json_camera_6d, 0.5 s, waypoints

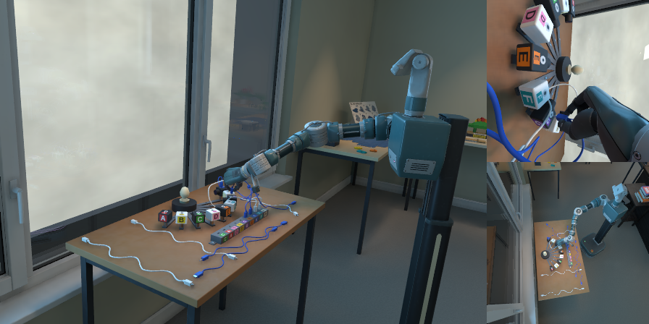R -51 118 1869, -8 50 86, -100 -1 -8, 2, tips 19 34 125, 16 56 125, 7 45 62, -10 43 56, -22 42 51. Base. Camera 714, 7 -96 -26
{"arm": {"position": [-0.051, 0.118, 1.869], "rotation": [0.033, 0.868, -0.495, -0.996, -0.010, -0.085], "gripper": 0.002, "thumb": [0.019, 0.034, 0.125], "index": [0.016, 0.056, 0.125], "middle": [0.007, 0.045, 0.062], "ring": [-0.010, 0.043, 0.056], "little": [-0.022, 0.042, 0.051]}, "base": [0.000, 0.000, 0.000]}

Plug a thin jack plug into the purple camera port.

{"arm": {"position": [-0.051, 0.116, 1.868], "rotation": [0.052, 0.791, -0.610, -0.998, 0.019, -0.061], "gripper": 0.000, "thumb": [0.019, 0.045, 0.121], "index": [0.018, 0.045, 0.121], "middle": [0.007, 0.045, 0.062], "ring": [-0.011, 0.043, 0.055], "little": [-0.022, 0.041, 0.051]}, "base": [0.000, 0.000, 0.000]}
